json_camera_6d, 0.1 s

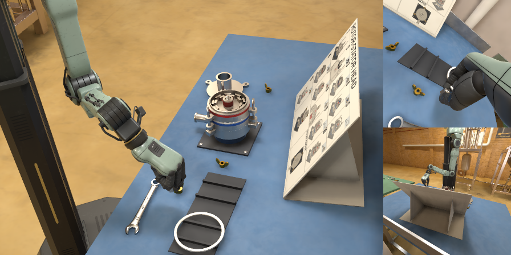R -58 159 1477, 10 78 61, 89 20 -40, 3, tips 19 41 148, 21 71 150, 8 54 77, -14 50 68. Base. Camera 1110, -9 -78 -62
{"arm": {"position": [-0.058, 0.159, 1.477], "rotation": [0.439, -0.586, 0.681, 0.893, 0.204, -0.400], "gripper": 0.003, "thumb": [0.019, 0.041, 0.148], "index": [0.021, 0.071, 0.150], "middle": [0.008, 0.054, 0.077], "ring": [-0.014, 0.050, 0.068]}, "base": [0.000, 0.000, 0.000]}

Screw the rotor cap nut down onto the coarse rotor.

{"arm": {"position": [-0.040, 0.111, 1.481], "rotation": [0.424, -0.595, 0.683, 0.901, 0.201, -0.384], "gripper": 0.000, "thumb": [0.021, 0.052, 0.145], "index": [0.023, 0.060, 0.147], "middle": [0.008, 0.054, 0.077], "ring": [-0.014, 0.051, 0.068]}, "base": [0.000, 0.000, 0.000]}
